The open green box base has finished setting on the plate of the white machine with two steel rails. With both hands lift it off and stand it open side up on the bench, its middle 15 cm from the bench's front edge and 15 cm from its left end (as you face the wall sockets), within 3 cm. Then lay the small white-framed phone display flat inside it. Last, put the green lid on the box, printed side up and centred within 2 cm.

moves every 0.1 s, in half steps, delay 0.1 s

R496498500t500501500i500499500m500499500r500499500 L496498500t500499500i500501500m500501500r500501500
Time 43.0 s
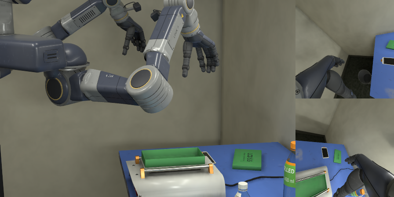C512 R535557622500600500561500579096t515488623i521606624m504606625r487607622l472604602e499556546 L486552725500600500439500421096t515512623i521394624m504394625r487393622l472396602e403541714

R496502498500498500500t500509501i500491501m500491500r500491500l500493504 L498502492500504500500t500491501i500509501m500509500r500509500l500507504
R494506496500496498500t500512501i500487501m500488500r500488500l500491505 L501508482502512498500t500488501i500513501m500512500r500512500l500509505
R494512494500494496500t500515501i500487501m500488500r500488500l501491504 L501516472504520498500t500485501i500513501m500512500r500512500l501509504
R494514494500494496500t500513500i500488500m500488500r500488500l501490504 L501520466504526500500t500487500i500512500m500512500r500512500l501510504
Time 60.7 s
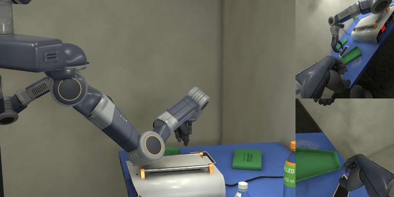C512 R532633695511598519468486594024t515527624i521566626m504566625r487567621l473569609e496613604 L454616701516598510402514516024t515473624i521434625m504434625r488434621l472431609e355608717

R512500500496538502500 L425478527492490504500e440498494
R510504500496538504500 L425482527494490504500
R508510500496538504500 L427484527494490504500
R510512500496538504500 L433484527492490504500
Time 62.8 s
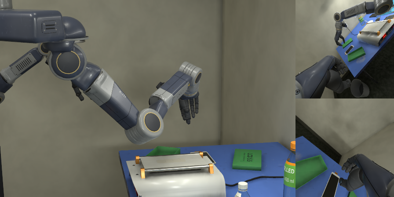C512 R535612696514598514491488599024t515527624i521566626m504566625r487567621l473569609e495594604 L441592706513599507401513510024t515473624i521434625m504434625r488434621l472431609e345589715

hold
hold
L498498498
R498498498500502500500t500495501i500504500m500505501r500505500l500504500 L496498498
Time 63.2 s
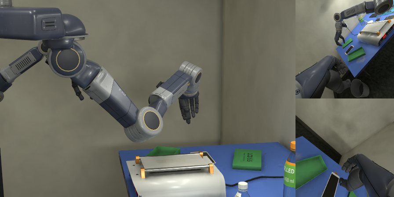C512 R535613696514598513490488599024t515527624i521566626m504566625r487567621l473569609e495594604 L441593706513599507401513510024t515473624i521434625m504434625r488434621l472431609e345589715

R500502498500508502500t500487501i500513500m500513501r500511500l500513500 L486498503498498500500
R504506500500516502500t500480500i500520500m500519500r501515501l500520500 L476498507496496500500
R506510500500522502500t500483500i500517500m500515500r501514501l500514500 L468500511496496500500
R506514500500528502500m500510499r500511500 L461500513496494502500
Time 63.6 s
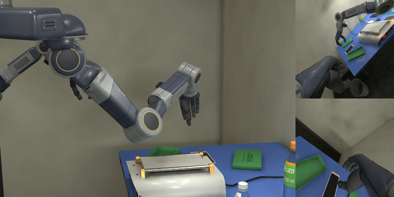C512 R536614696513598512499488599056t515512625i521583626m504582626r488580622l472587610e493595604 L438592707513599505401513508024t515473624i521434625m504434625r488434621l472431609e341590713

R508516500502534504500m500504500l500502499 L455498514496494502500
R510518502502536504500 L453498514496494502500
R512518502500536504500 L455500516496494502500
R512520500500538504500 L459500514496494502500
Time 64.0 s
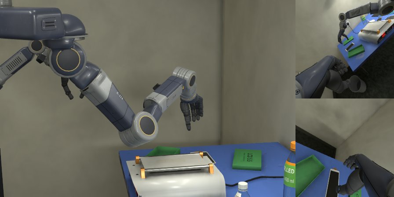C512 R538618696513599509525488596069t514505625i521589626m504588625r487588622l473587610e490598604 L428592711512599503401512503024t515473624i521434625m504434625r488434621l472431609e335592708

R512520500500538504500 L463500513496494502500
R512518500500536504500 L470498511496494502500e478498491
R512518500500538504500 L476498507
R512520500502538504500 L482500505
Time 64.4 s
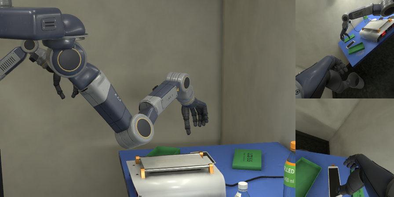C512 R541623696511599506552489585069t514505625i521589626m504588625r487588622l473587610e487600607 L421592714511599500401511498024t515473624i521434625m504434625r488434621l472431609e330593705

R512520500502538504500 L488500502500498500500
R512518500500538504500
R510518500500536504500
R512518500500536504500
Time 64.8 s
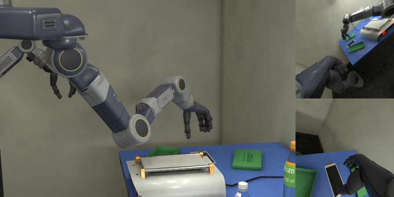C512 R544627697509600503575491566069t514505625i521589626m504588625r487588622l473587610e485600611 L419593715511599500401511497024t515473624i521434625m504434625r488434621l472431609e329593704

R512520500500538504500
R512518500500538504500e507488524
R512518500500536504500
R512518500502536504500 L500498498
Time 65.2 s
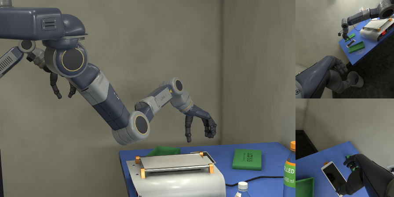C512 R547632697506600501590494542069t514505625i521589626m504588625r487588622l473587610e486598616 L419593715511599500401511497024t515473624i521434625m504434625r488434621l472431609e329593704

R510516500502534504500
R508514500500528504500
R508510498500522502500
R506508498500516502500
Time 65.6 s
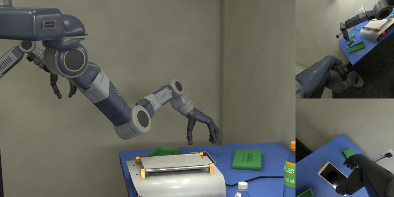C512 R549636697503600500598497520069t514505625i521589626m504588625r487588622l473587610e486596622 L419592715511599500401511497024t515473624i521434625m504434625r488434621l472431609e329593705

R502504498500510502500
hold
hold
hold
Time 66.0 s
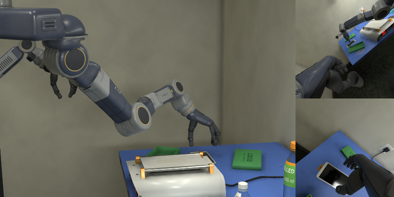C512 R550637697502600500599498513069t514505625i521589626m504588625r487588622l473587610e486595623 L419592715511599500401511497024t515473624i521434625m504434625r488434621l472431609e329593705

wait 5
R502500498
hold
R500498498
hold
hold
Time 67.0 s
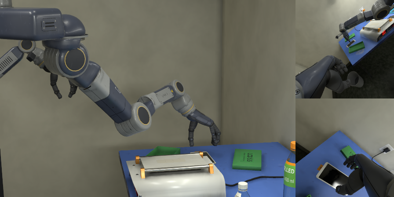C512 R550637697502600500599498513069t514505625i521589626m504588625r487588622l473587610e486595623 L419592715511599500401511497024t515473624i521434625m504434625r488434621l472431609e329593705

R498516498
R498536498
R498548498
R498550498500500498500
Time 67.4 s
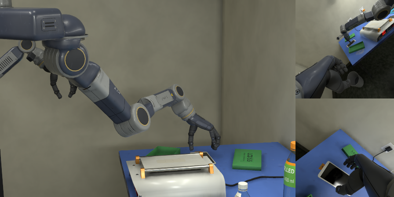C512 R550644697502600500599498513069t514505625i521589626m504588625r487588622l473587610e485596623 L419592715511599500401511497024t515473624i521434625m504434625r488434621l472431609e329593705

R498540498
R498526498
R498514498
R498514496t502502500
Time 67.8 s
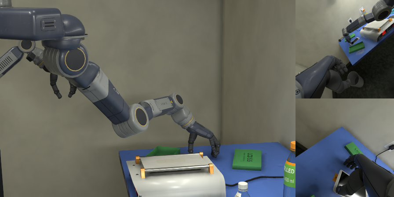C512 R550648698502600501599498513070t514504625i521589626m504588625r487588622l473587610e484596624 L419592715511599500401511497024t515473624i521434625m504434625r488434621l472431609e329593705

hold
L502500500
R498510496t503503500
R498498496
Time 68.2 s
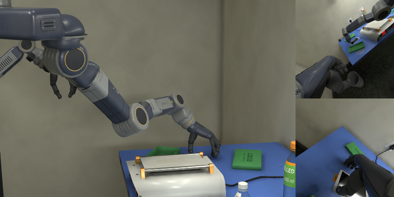C512 R550649698501600500599499514070t514504624i521589626m504588625r487588622l473587610e485596624 L419593715511599500401511497024t515473624i521434625m504434625r488434621l472431609e329593705

R498484496
R498470498
R498462498t499500500
R498466496t499499500
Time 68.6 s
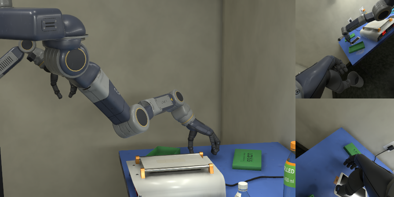C512 R550644697502600500599498513067t516506624i521589626m504588625r487588622l473587610e485596623 L419592715511599500401511497024t515473624i521434625m504434625r488434621l472431609e329593705

R500474498
R500486498
hold
hold
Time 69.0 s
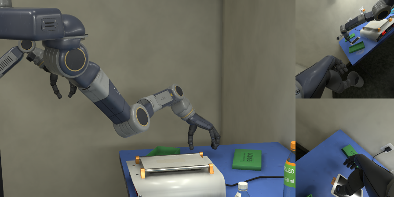C512 R550640697502600500599498513068t515506624i521589626m504588625r487588622l473587610e485596623 L419592715511599500401511497024t515473624i521434625m504434625r488434621l472431609e329593705

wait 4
R497498484500502500500
R493498466
R492498448500502500500e494524460
R490500440500502500500
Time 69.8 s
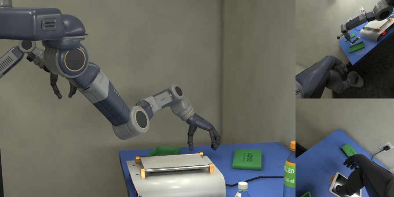C512 R549640693503600500599497512068t515506624i521589626m504588625r487588622l473587610e484599618 L419593715511599500401511497024t515473624i521434625m504434625r488434621l472431609e329593705

R490510438500502502500
R490520444500502502500
R493532466500502500500
R496540488
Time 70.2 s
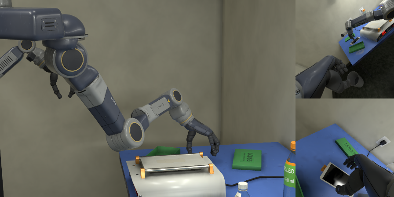C512 R547643680502600500599498511068t515506624i521589626m504588625r487588622l473587610e479605609 L419592715511599500401511497024t515473624i521434625m504434625r488434621l472431609e329593705

R500534498
R500522500
R498510498
hold
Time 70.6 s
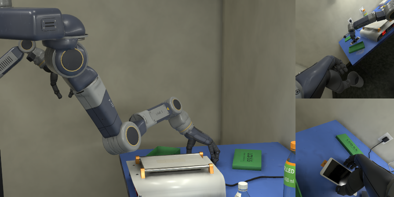C512 R547649680502600501599498511069t515505624i521589626m504588625r487588622l473587610e478606609 L419592715511599500401511497024t515473624i521434625m504434625r488434621l472431609e329593705

hold
hold
Rt500506500i500496500m500495500r500495500l499499499
Rl499499499
Ri500496500m500495500r500495500l499500499
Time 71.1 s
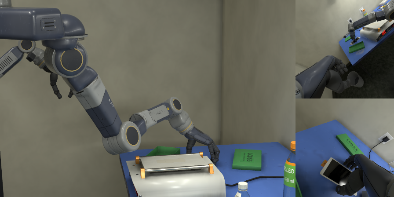C512 R547649680501600501599498511065t515506624i521586626m504586625r487586622l473585610e478606609 L419592715511599500401511497024t515473624i521434625m504434625r488434621l472431609e329593705

Rt500506500i500496500m500495500r500495500
Ri500496500m500495500r500495500
Ri500495500m500495500r500495500l499505498
Rt500506500i500495500m500495500r500495500l499508498
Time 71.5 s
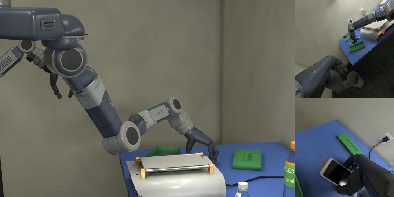C512 R546649680502600501599498511059t515507624i521581626m504581625r487579622l473583611e478606609 L419592715511599500401511497024t515473624i521434625m504434625r488434621l472431609e329593705

Ri500495500m500495500r500495500
Rt500507501i500495500m500495500r500495500
Rt500501501i500494500m500499500r500495500
Rt500501500i500494499r500495500
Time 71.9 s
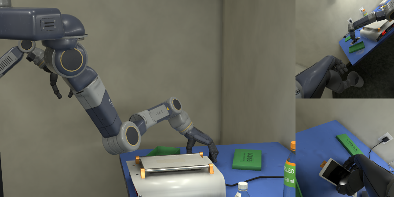C512 R547649680502600501599498511053t515508625i521576626m504578626r488573622l472590609e478606609 L419592715511599500401511497024t515473624i521434625m504434625r488434621l472431609e329593705

Rt500503499i500498499m500498499r500498500
Rt501511499i499495499m500497499
Rt501518499i499492499m500495499l501499500
Rt501519499i500491499
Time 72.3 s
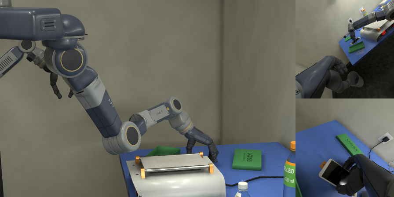C512 R547649680502600501599498511051t515510624i521574625m504577625r488570622l472590609e478606609 L419592715511599500401511497024t515473624i521434625m504434625r488434621l472431609e329593705

hold
Ri500491498l500499500
Rl500498501
hold
R500502498
R498488498l500501500
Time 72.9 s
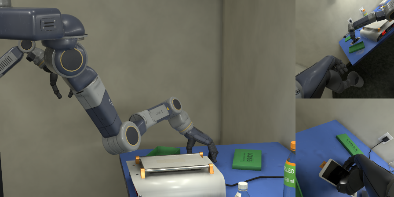C512 R547649680502600501599498510050t515511624i521574625m504577625r488570622l473588610e478606609 L419592715511599500401511497024t515473624i521434625m504434625r488434621l472431609e329593705

R494468498
R492448500
R482446503500504498500
R466454509500512494500
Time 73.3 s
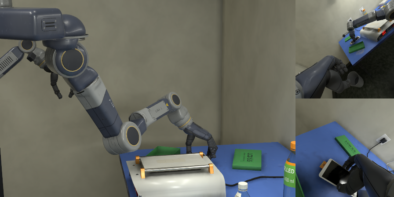C512 R545641680502600500599498510050t514511625i521575625m504577626r488570622l473588610e478606610 L419592715511599500401511497024t515473624i521434625m504434625r488434621l472431609e329593705

R450472512500522490500
R437488516500528488500
R431496519499530486500e485500525
R429500519499530486500e489494532
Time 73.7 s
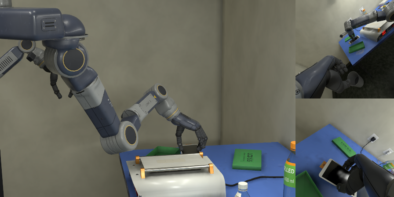C512 R534636684510599500599490493050t514511625i521575625m504578626r488570622l473588610e475606614 L419592715511599500401511497024t515473624i521434625m504434625r488434621l472431609e329593705

R431500517498530488500
R433500517496528488500
R441500516496524488500
R455502512496520492500
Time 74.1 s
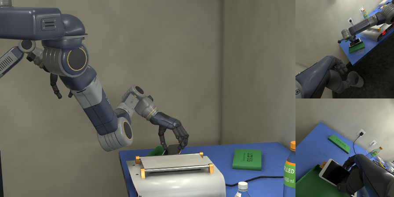C512 R519636688520598494594479472050t514511625i521575625m504577626r488570622l473588610e471605622 L419592715511599500401511497024t515473624i521434625m504434625r488434621l472431609e329593704

R466508509498514496500
R472514507500508498500
R478514503500502500500
R488508500
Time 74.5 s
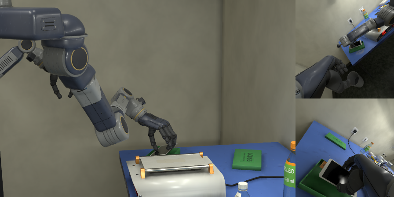C512 R512639690523597491590475463050t514511625i521575625m504577626r488570622l473588610e469604627 L419593715511599500401511497024t515473624i521434625m504434625r488434621l472431609e329593704

hold
hold
hold
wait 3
R500508498
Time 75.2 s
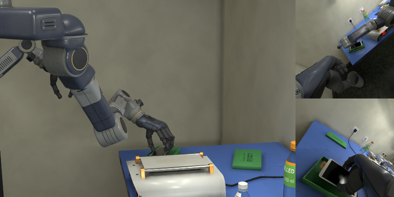C512 R511639690523597491590476464050t514511625i521575625m504577626r488570622l473588610e469604626 L419592715511599500401511497024t515473624i521434625m504434625r488434621l472431609e329593704

R500518498502502500500
R500522498
R500522498
R500518498
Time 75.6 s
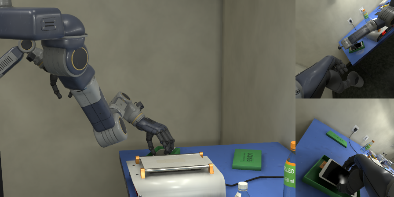C512 R511643690523597492590476463050t514511625i521575625m504577626r488570622l473588610e468604626 L419592715511599500401511497024t515473624i521434625m504434625r488434621l472431609e329593704

R500512498
R500506498
hold
hold
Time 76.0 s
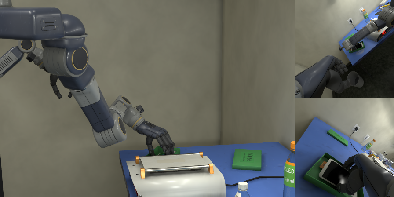C512 R511646690523597492590476463050t514511625i521575625m504578626r488570622l473588610e468604626 L419592715511599500401511497024t515473624i521434625m504434625r488434621l472431609e329593704

Rl500502499
Rt501513499i500495499m500497499r500503500l500501500
Rt501505500i500502500m500502500r500509500l499501499
Rt501500500i500507500m500505500r500511500l500496500
Ri500508500r500509500l500498500
Rt500497500i500506500m500504500l500499500
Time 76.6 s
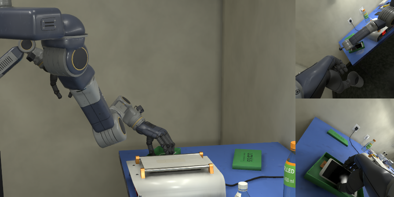C512 R511646690523597492590476463052t515513625i521580626m504580625r487581622l473585610e468604626 L419592715511599500401511497024t515473624i521434625m504434625r488434621l472431609e329593704

Rm500505500
hold
Rt500496500
Rt500496499i500503500
Rt500496499m500503500
Rt500495499
hold
Rt500494500i500503500m499503501
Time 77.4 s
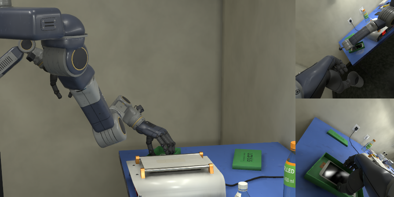C512 R511645691523597492590476463057t515511624i521582625m504583625r487583622l472586609e468604626 L419592715511599500401511497024t515473624i521434625m504434625r488434621l472431609e329593704

Ri500504500
hold
R500500496t500503500i500497500m500498500r500496500l500496500
R500486496t500505500i500496500m500495500r500495500
R500466496i500495500l500496500
R502444498t500506500m500499500l500498500
R508434498t501517498i500492499m500496499
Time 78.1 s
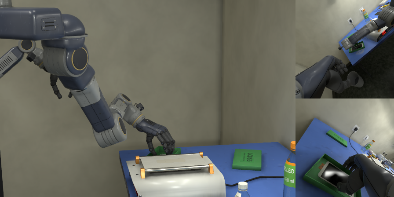C512 R512641690522597492590476463048t515515624i521578625m504579625r487578622l472581609e469604627 L419593715511599500401511497024t515473624i521434625m504434625r488434621l472431609e329593704

R536440497504498500500t500503500i500497500m500498500
R568454497510494500500t500495500i500502500
R590468495512492502500t500491501e539490483
R600478494514492503500
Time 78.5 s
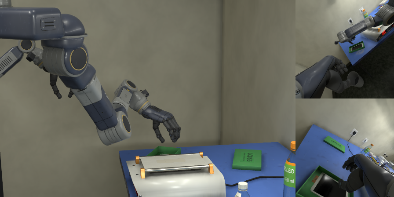C512 R522629690522597497591478464043t515519624i521576625m504577625r487578622l472580609e475602625 L419593715511599500401511497024t515473624i521434625m504434625r488434621l472431609e329593704

R602482494514492503500
R600482494514492503500
R600482494516492501500
R602482494516492501500
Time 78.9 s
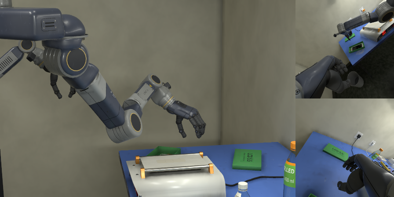C512 R545625690520598508593484468046t515516624i521577625m504577625r487578622l472580609e482599622 L419592715511599500401511497024t515473624i521434625m504434625r488434621l472431609e329593705

R602482494516492501500
R600482496514492501500
R598482496514492503500
R596482496516492503500
